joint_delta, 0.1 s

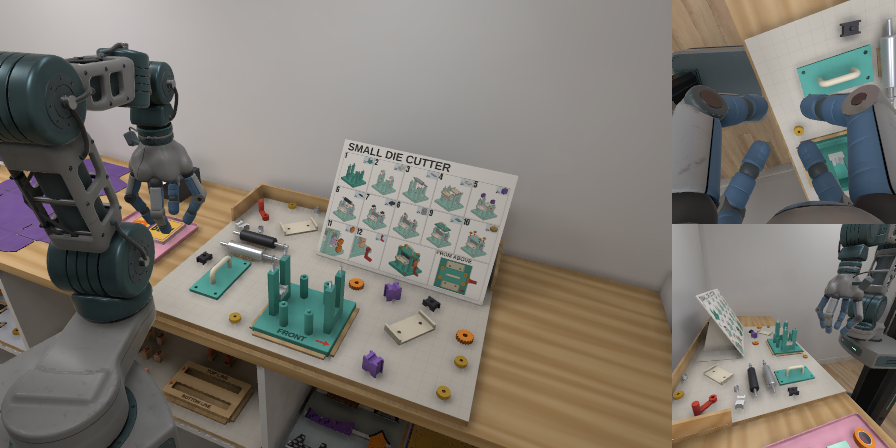R joints -36 4 -21 130 0 72 80, 381 216 231, 0 0 -100, 67 -74 0, 48, tips 0 -34 158, 34 0 157, 0 33 158, -34 0 158. Torso joints 578. Base. Camera -53 -508 711, 69 50 -52, 61 -79 5

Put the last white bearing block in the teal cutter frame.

R499500498501501500500501i500500500m500500500r499500500 B544502562
